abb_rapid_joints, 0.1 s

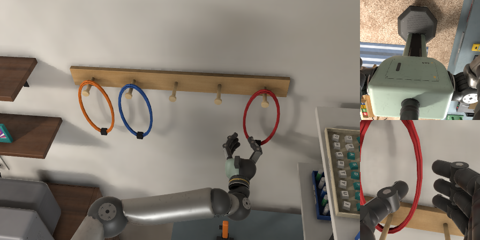R joints 98 14 103 65 31 -71 122, 751 -680 1350, 100 -5 0, 5 97 -25, 28, tips 0 -23 145, 23 22 146, 0 23 146, -23 21 147. L joints 169 6 -124 66 31 115 -6, 337 -16 1680, 0 0 -100, 0 -100 0, 126, tips 0 76 145, 23 -74 147, 0 -74 147, -23 -74 147. Torso joints 896. Camera 10 -624 2263, 66 13 -74, 14 -99 -5
T_ROB_R: MoveAbsJ [97.5,13.7,103.1,65.1,31.4,-71.2,121.9], vmax, fine, tool0;
T_ROB_R: g_MoveTo 28.4;
T_ROB_R: Set_thumb [0.0,-22.6,144.7];
T_ROB_R: Set_index [23.0,22.1,146.4];
T_ROB_R: Set_middle [0.0,23.4,146.5];
T_ROB_R: Set_ring [-23.0,21.3,146.7];
T_ROB_L: MoveAbsJ [168.6,5.7,-124.2,66.1,31.0,115.2,-6.5], vmax, fine, tool0;
T_ROB_L: g_MoveTo 126.1;
T_ROB_L: Set_thumb [0.0,75.8,144.9];
T_ROB_L: Set_index [23.0,-74.1,146.5];
T_ROB_L: Set_middle [0.0,-74.1,146.5];
T_ROB_L: Set_ring [-23.0,-74.1,146.5];
Set_torso [896.3];

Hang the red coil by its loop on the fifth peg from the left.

T_ROB_R: MoveAbsJ [94.7,11.2,97.1,74.9,37.6,-80.7,120.9], vmax, fine, tool0;
T_ROB_R: g_MoveTo 49.2;
T_ROB_R: Set_thumb [0.0,-34.6,144.7];
T_ROB_R: Set_index [23.0,34.1,146.4];
T_ROB_R: Set_middle [0.0,35.5,146.5];
T_ROB_R: Set_ring [-23.0,33.3,146.7];
T_ROB_L: MoveAbsJ [168.5,5.5,-124.2,65.9,30.9,115.2,-6.5], vmax, fine, tool0;
